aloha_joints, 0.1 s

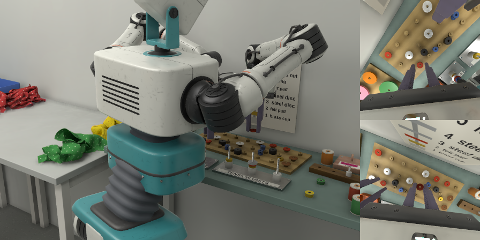R joints 114 6 -114 82 -63 73 -140, 471 5 83, 1 1 -100, 45 -89 0, 24. L joints 115 35 -116 119 -77 70 -130, 379 130 51, 1 -1 -100, -46 -89 0, 33. Torso joints 317. Base. Camera -616 -873 585, 62 72 -33, 76 -65 0
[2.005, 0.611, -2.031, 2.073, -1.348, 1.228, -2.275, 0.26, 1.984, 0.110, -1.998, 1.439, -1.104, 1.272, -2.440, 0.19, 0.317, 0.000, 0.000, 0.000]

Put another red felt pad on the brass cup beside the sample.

[2.007, 0.611, -2.030, 2.073, -1.346, 1.230, -2.275, 0.26, 2.071, 0.255, -2.007, 1.672, -1.098, 1.256, -2.378, 0.13, 0.316, 0.000, 0.000, 0.000]
